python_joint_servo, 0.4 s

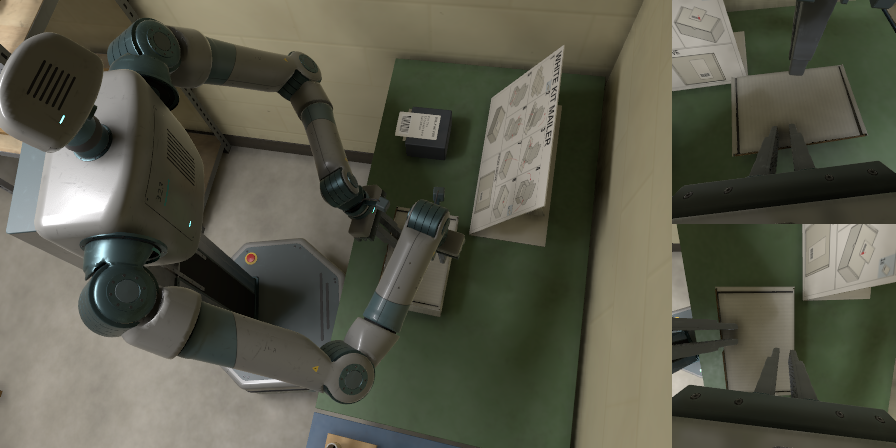R joints 48 17 -65 90 48 -95 -4, 598 -52 135, 6 2 -100, 90 -43 5, 18. L joints 32 25 -73 113 15 -79 61, 504 12 89, 43 -21 -88, -29 -95 9, 20. Torso joints 911. Camera 572 -473 1483, -15 36 -92, 98 -3 -17
right.servo_j([0.846, 0.304, -1.134, 1.570, 0.831, -1.654, -0.076])
right.gripper.move(0.018)
left.servo_j([0.552, 0.430, -1.271, 1.970, 0.269, -1.376, 1.067])
left.gripper.move(0.020)
torso.move(0.911)

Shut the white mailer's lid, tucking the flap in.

right.servo_j([0.899, 0.280, -1.168, 1.516, 0.883, -1.676, -0.236])
left.servo_j([0.581, 0.442, -1.263, 2.076, 0.303, -1.476, 1.091])
